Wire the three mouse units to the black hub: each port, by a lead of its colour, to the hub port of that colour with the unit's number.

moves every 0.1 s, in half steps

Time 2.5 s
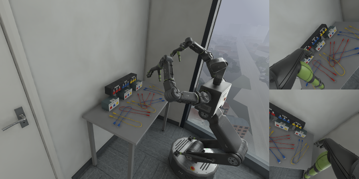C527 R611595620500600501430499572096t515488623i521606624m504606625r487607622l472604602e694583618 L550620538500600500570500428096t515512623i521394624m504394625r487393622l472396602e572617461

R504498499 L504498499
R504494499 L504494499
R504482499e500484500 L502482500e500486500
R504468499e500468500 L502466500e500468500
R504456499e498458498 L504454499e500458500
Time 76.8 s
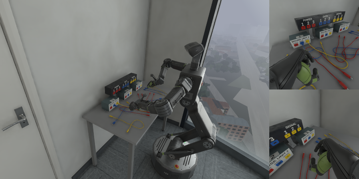C527 R543678612436576511516499599012t517528607i518566608m506544574r490540566l478539560e599613642 L515692519534586538575500434011t517472606i518434608m506457574r490460566l478461560e551621424

L536508523499536504500
L534508524499536504500
L533510522499536504500
L535510521497536505500
L535510521497536505500
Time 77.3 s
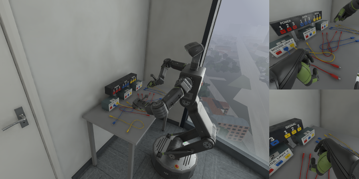C527 R543678612436576511516499599012t517528607i518566608m506544574r490540566l478539560e599613642 L524695524541588523549500413011t517472606i518434608m506457574r490460566l478461560e546627429

L536508523499536504500
L536508523499536504500e480522529
L536508523499536504500e478520531
L536510523499534504500
L535510521499534504500
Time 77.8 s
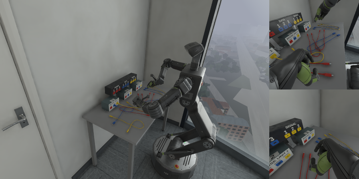C527 R543678612436576511516499599012t517528607i518566608m506544574r490540566l478539560e599613642 L533698530543590508517500401011t517472606i518434608m506457574r490460566l478461560e541634436

L535510521501536504500
L537514521501536504500
L535520521501532504500
L529524518501528504500
L520522511500518502500
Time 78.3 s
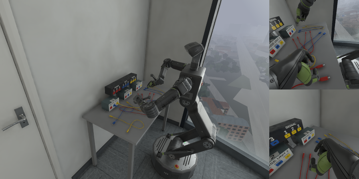C527 R543678612436576511516499599012t517528607i518566608m506544574r490540566l478539560e599613642 L541704536540591495485501401011t517472606i518434608m506457574r490460566l478461560e537641446

L511518505498508500500
L504510501
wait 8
L502498500
hold
hold
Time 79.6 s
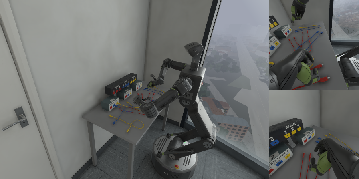C527 R543678612436576511516499599012t517528607i518566608m506544574r490540566l478539560e599613642 L542706536540591492482500402011t517472606i518434608m506457574r490460566l478461560e536643448

L506506501500502502500
L513516504t500497499i500503499r500500499l500500499
L521530507500504500500t500500501i499500500r500499500l501500500
L523538509500504502500t500497499i500503499r500500499l501500499
L517538506t500500501i500500501r500500501l500500501
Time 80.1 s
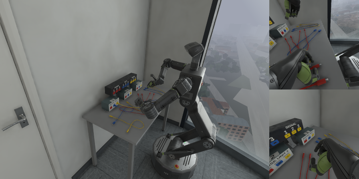C527 R543678612436576511516499599012t517528607i518566608m506544574r490540566l478539560e599613642 L546714538539592491479500402009t517470606i518436607m506457574r490460566l479461559e537646450

L508532503500502500500
L502520502
L502510502t500501500
L504510499l501500500
hold
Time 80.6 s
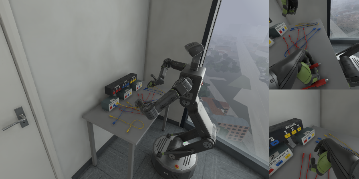C527 R543678612436576511516499599012t517528607i518566608m506544574r490540566l478539560e599613642 L546717538539592491478500402009t519470606i518436607m506457574r490460567l479461560e537649452

hold
Lt498501501
Lt498498501i499501501
L504508497t499496501i500504501
L502506498
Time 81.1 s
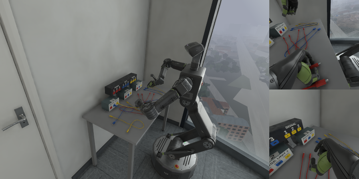C527 R543678612436576511516500599012t517528607i518566608m506544574r490540566l478539560e599613642 L546717538539592492478500402006t519469606i518438607m507457574r490460567l479461560e537649452

L502504498t499496501i500504501
Li501504500
Lt499498500i501505500
Lt499503500
L504502497t499500499i500501499r500500499l500500499
